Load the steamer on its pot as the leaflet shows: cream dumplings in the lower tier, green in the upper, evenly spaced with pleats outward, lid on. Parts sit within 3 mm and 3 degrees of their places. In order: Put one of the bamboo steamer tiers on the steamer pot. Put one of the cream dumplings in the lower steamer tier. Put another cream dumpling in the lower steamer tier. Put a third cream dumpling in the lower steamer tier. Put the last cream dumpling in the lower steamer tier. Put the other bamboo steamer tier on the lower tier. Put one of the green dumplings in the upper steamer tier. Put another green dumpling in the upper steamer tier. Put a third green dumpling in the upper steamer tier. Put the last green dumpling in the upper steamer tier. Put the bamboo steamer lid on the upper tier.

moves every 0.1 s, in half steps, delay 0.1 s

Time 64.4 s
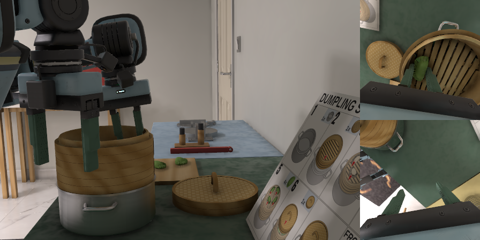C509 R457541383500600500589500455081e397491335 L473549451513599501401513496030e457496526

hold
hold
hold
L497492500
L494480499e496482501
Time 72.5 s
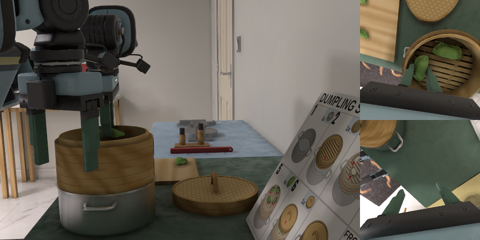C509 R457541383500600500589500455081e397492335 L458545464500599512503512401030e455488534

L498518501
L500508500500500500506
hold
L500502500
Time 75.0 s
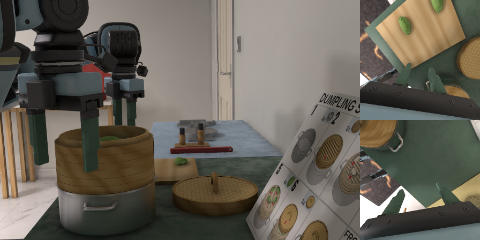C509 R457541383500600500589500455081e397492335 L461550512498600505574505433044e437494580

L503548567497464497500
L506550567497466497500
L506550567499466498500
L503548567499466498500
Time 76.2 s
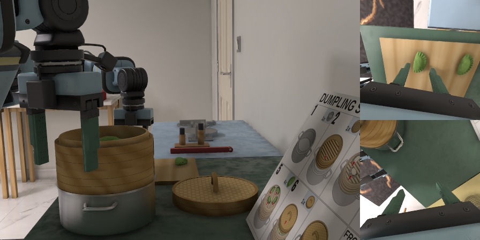C509 R457541383500600500589500455081e397492335 L463574545500600500599500487050e412511602

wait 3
L500500500
hold
hold
L497514500499500498496
L497528500
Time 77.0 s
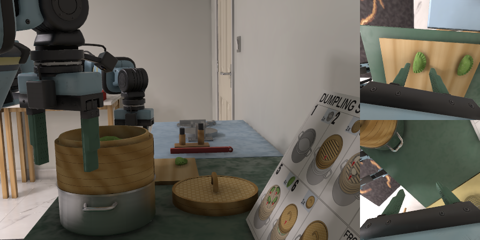C509 R457541383500600500589500455081e397492335 L464574545500600500599500486049e412511601

L497536500
L500536500500500500497e509502495
L500526500e506498498
L500514500500500500487
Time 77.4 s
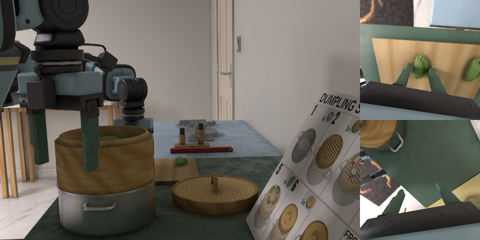C509 R457541383500600500589500455081e397492335 L463582545500600500599500486043e412512601

hold
L500502500
hold
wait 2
L500496500
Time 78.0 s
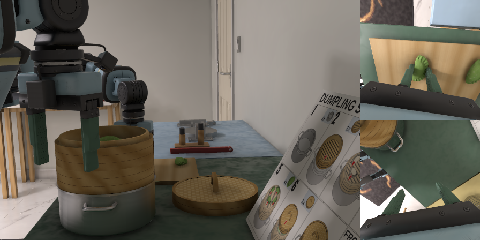C509 R457541383500600500589500455081e397492335 L463583545500600500599500486030e413512601

L500478500
L500456497500502500500
L499434483499512498500
L498420463499524498500
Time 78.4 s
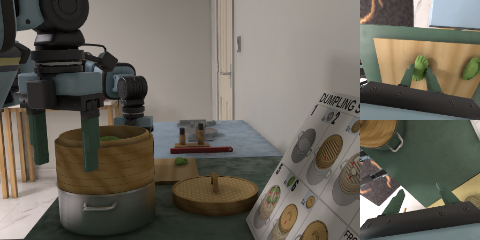C509 R457541383500600500589500455081e397492335 L463578545500600500599500486030e412511601

L499418442499530498500
L499424426499534498500e547462469
L499426419497534497500e551458464
L497426417497534497500e551456458
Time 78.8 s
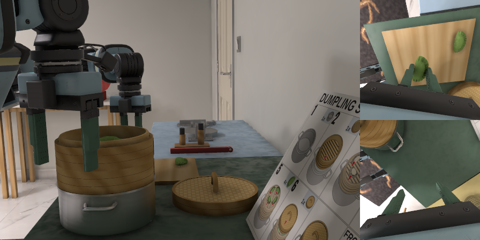C509 R457541383500600500589500455081e397492335 L463561533502600498594498465030e419505598

L496428419497534500500
L499428419497534500500
L499430416497534497500
L498434412497534497500
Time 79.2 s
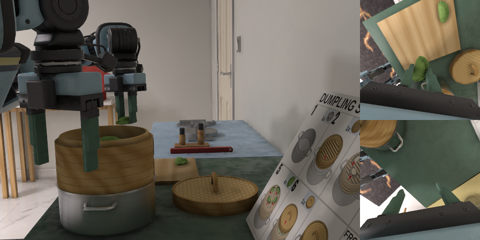C509 R457541383500600500589500455081e397492335 L462544515502600496581496442030e430496587

L497448404497534500500e547456428
L497466397497534500500e547460418
L497482392496534498500e546472414
L499494390496534498500e543484414
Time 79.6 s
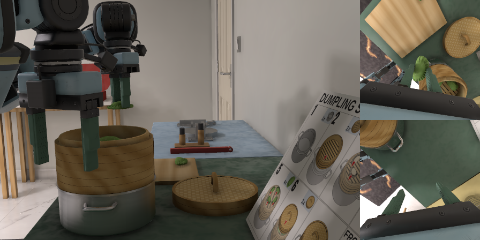C509 R457541383500600500589500455081e397492335 L461533493502600494563494423030e441486571

L496500390497534497500e540488406
L496500390497536497500e534492403
L497498389496536498500e529496402
L496500390496534498500e523502401
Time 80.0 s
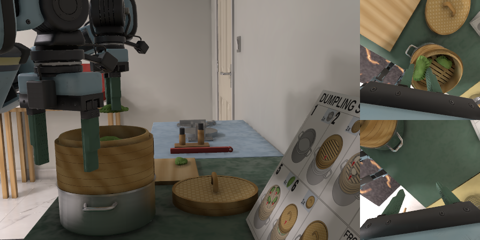C509 R457541383500600500589500455081e397492335 L461532469502600491540491409030e450483550

L495500396495532497500e516502405
L497502404497530497500e508502411
L498506422497524497500
L498510440497518497500
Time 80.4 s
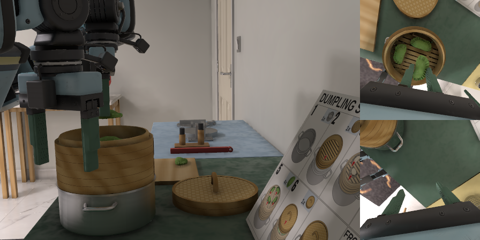C509 R457541383500600500589500455081e397492335 L460532446501599489516489402030e453483528

L499510464497512500500
L500512484497508500500
L501508494
hold
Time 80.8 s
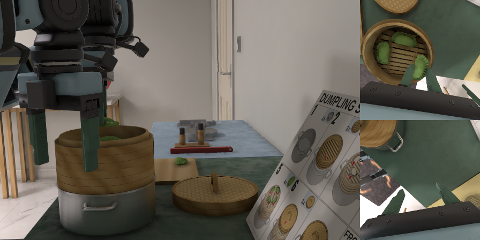C509 R457541382500600500589500455081e397492335 L460534437500599488506488401030e454486520

hold
L500502500
hold
hold
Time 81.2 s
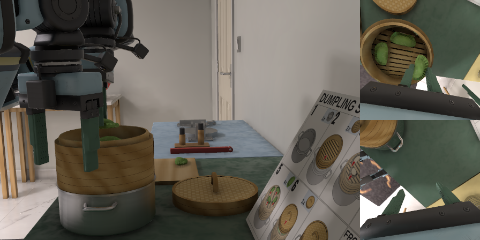C509 R457541383500600500589500455081e397492335 L460535436501599487505487401030e454486520

hold
L500516503503500500500
L500534503
L498546501
L500548500
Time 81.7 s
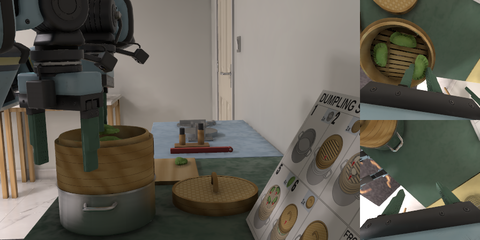C509 R457541383500600500589500455081e397492335 L460539437501599488505488401030e455488520

L500542497
L500534497e503512497
L499520498e500502497
L500508500500500500506
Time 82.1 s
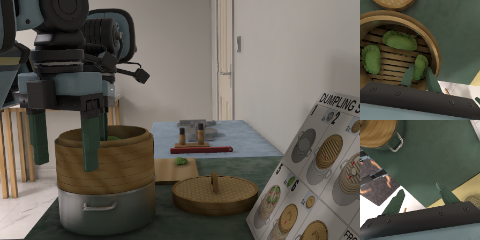C509 R457541383500600500589500455081e397492335 L460548436501599488505488401030e456492520

hold
hold
hold
hold
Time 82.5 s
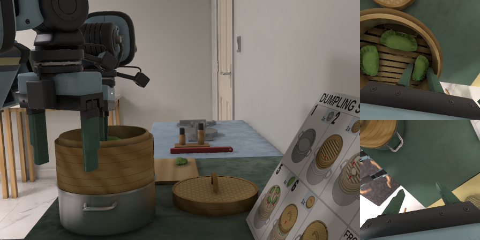C509 R457541383500600500589500455081e397492335 L460549436501599488505488401036e456492520

hold
L500492503
L499480506
L499460508
L501444514500498500500
L512440537501486502500
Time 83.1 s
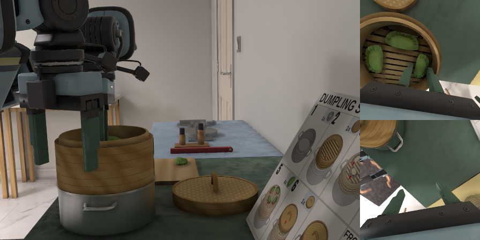C509 R457541383500600500589500455081e397492335 L460544437501599488505488401036e455490521

L522448562501474502503
L530468584501468502500e491478574
L534490599503464503500e488486584
L538500603504462502500
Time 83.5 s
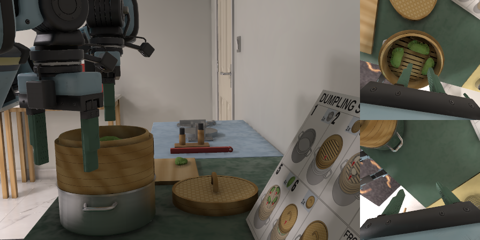C509 R457541382500600500589500455081e397492335 L463534447502599489518489402039e454485532

L538504603504464502500
L536510602503464503500
L536518602503464503503
L536526602504464502500e477518573
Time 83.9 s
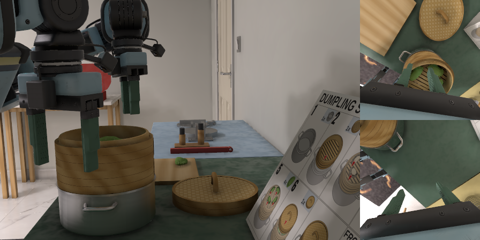C509 R457541383500600500589500455081e397492335 L472534473502600491548491413039e450486552

L535532598504464502500e473514568
L534536596503464503500
L533542594503464503503
L533548592504464502500
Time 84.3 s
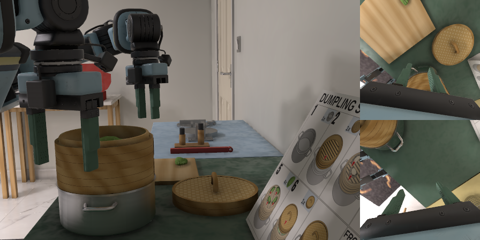C509 R457541383500600500589500455081e397492335 L480541495502600494571494429042e444491568

L535552590504464502500
L533556589501466502500e476524540
L531558589501466502503
L531558586503464500500
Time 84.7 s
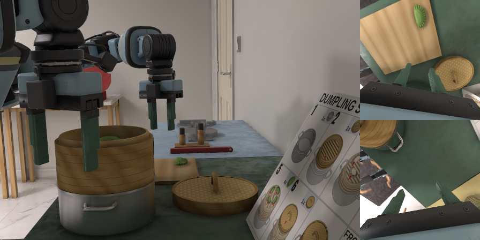C509 R457541383500600500589500455081e397492335 L487553515502600496587497451045e439497578

L531560586504464502500
L529556580504466502500
L526552574501468502500
L524542561501474502500
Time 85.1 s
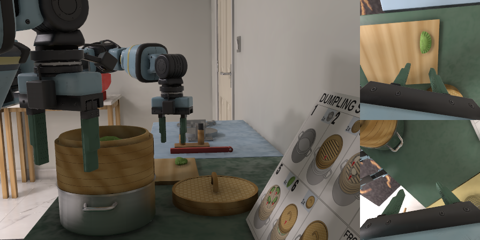C509 R457541383500600500589500455081e397492335 L493566534501600499597499476048e435504585

L518532547503480500500e497506505
L511522530503486500500
L507512518500492500500
L502506509
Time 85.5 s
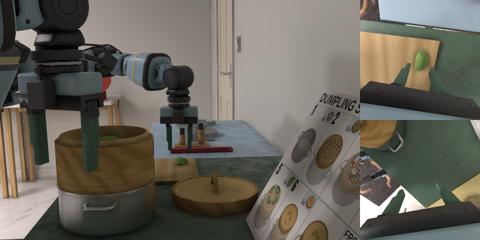C509 R457541383500600500589500455081e397492335 L497573545500600500600500492048e433506586

hold
L500500500
hold
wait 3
L502512499502500499497
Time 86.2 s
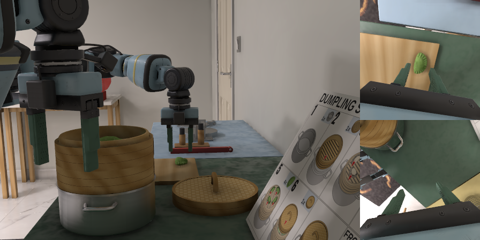C509 R457541383500600500589500455081e397492335 L498574546500600500600500494048e433507586

L503526497
L503536497
L502536499
L500528500
